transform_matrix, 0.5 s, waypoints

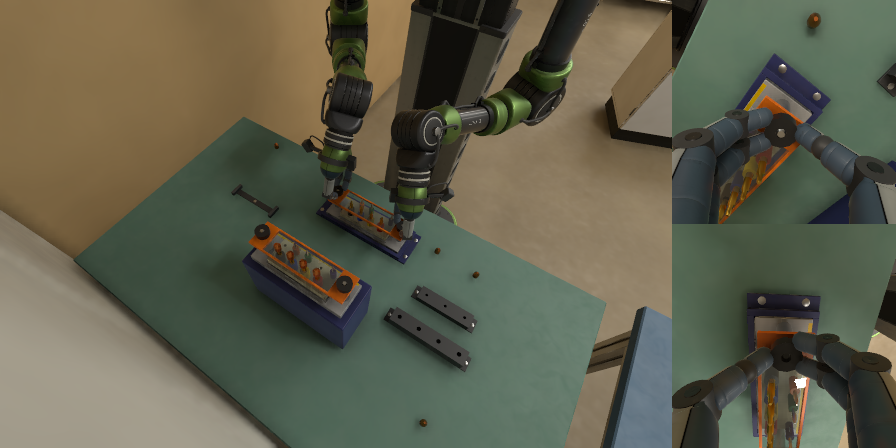R 400 -43 88, -3 0 -100, -99 -13 3, 16, tips 0 -17 144, 12 16 146, -12 16 146. L 402 138 82, -1 0 -100, 85 53 -1, 17, tips 0 17 145, 12 -18 146, -12 -17 146. Base. Camera 825 255 763, -43 -31 -85, -56 83 -2
right matrix: 0.133 -0.991 -0.033 0.400 -0.991 -0.133 -0.004 -0.043 0.000 0.033 -0.999 0.088; gripper: 0.016; thumb: 0.000 -0.017 0.144; index: 0.012 0.016 0.146; middle: -0.012 0.016 0.146
left matrix: -0.530 0.848 -0.008 0.402 0.848 0.530 0.001 0.138 0.005 -0.006 -1.000 0.082; gripper: 0.017; thumb: 0.000 0.017 0.145; index: 0.012 -0.018 0.146; middle: -0.012 -0.017 0.146
base: 0.000 0.000 0.000

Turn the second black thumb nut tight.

right matrix: 0.133 -0.991 -0.032 0.400 -0.991 -0.133 -0.004 -0.043 -0.001 0.033 -0.999 0.086; gripper: 0.001; thumb: 0.000 0.004 0.135; index: 0.012 -0.004 0.138; middle: -0.012 -0.004 0.138
left matrix: -0.195 0.981 0.000 0.402 0.981 0.195 0.001 0.137 0.001 0.000 -1.000 0.083; gripper: 0.001; thumb: 0.000 -0.005 0.134; index: 0.012 0.002 0.138; middle: -0.012 0.000 0.140
